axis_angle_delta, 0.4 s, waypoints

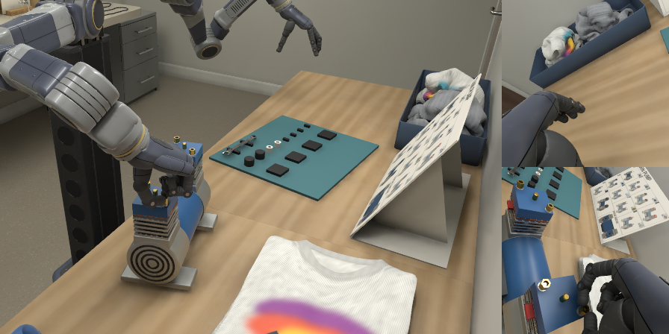R 480 -499 977, 0 0 -100, 50 86 0, 0, tips 9 38 106, 26 54 107, 7 45 69, -10 41 63, -22 41 56. L 374 447 975, 0 0 -100, -97 -26 0, 96, tips 15 12 123, 21 -106 124, 4 -106 125, -13 -107 122, -28 -104 102. Base. Camera 858 -1070 1425, -33 81 -49, 91 40 5

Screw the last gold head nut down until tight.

right position: 0.0 0.0 0.0; thumb: 0.7 0.4 -0.2; index: -0.3 -0.5 -0.2; middle: 0.0 0.0 -0.1; ring: 0.0 0.0 0.0; little: 0.1 0.0 0.0
left position: 0.0 0.0 0.0
base: 0.0 0.0 0.0
